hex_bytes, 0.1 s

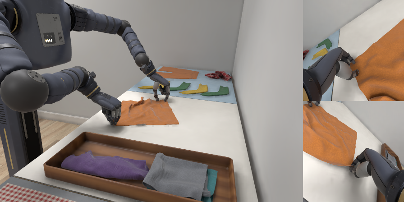R -137 386 802, 7 100 5, 100 -7 -4, 0, tips 16 42 123, 17 52 124, 7 45 63, -10 43 56, -22 42 51. L 67 383 1092, 2 100 -7, -100 2 4, 13, tips 15 -26 125, 15 -65 126, 6 -43 74, -10 -40 66, -21 -39 60. Base. Camera 401, 1 34 94, 100 -4 0

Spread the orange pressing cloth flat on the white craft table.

800800800800800800FFF800800800800800800800800800800800800800800800802803816800800800F428007AD7F380C8527F38018007E58018017E17F78007E9800800800
